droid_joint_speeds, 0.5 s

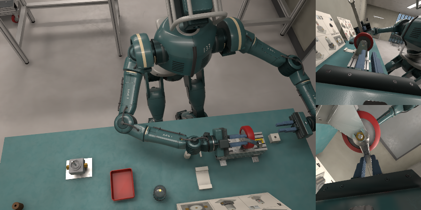R joints 66 26 -73 89 -33 24 133, 514 106 221, 13 99 1, -86 11 49, 18. L joints 62 56 -67 54 -12 101 -100, 490 307 178, -12 -99 3, -99 12 -2, 17. Torso joints 330. Base. Camera 778 -345 1204, -45 14 -88, 25 97 2

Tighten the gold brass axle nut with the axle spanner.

[0.01, -0.01, -0.02, -0.03, 0.05, 0.00, 0.09, 1.00, 0.00, 0.00, 0.00, 0.00, 0.00, 0.00, 0.00, 0.84, 0.000, 0.000, 0.000, 0.000]
